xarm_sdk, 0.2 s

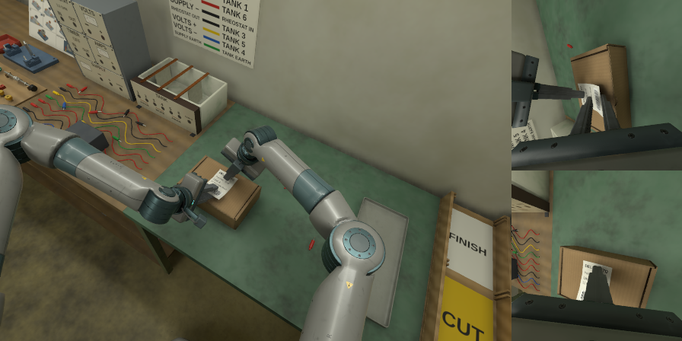R 725 92 949, 7 37 -92, -17 -91 -38, 0. L 642 112 959, 70 -12 -70, -69 12 -71, 20. Base. Camera 244 -118 1687, 59 14 -80, 36 -93 10
right.set_servo_cartesian([724.9, 92.1, 949.5, -157.6, -0.2, -10.5])
right.set_gripper_position(0)
left.set_servo_cartesian([641.5, 111.7, 959.4, -134.8, 0.0, -100.1])
left.set_gripper_position(135)
base.move(0.0, 0.0, 0.0)

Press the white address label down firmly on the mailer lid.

right.set_servo_cartesian([724.7, 92.8, 944.0, -157.7, 0.1, -10.5])
left.set_servo_cartesian([649.1, 110.7, 967.0, -134.8, 0.0, -100.1])
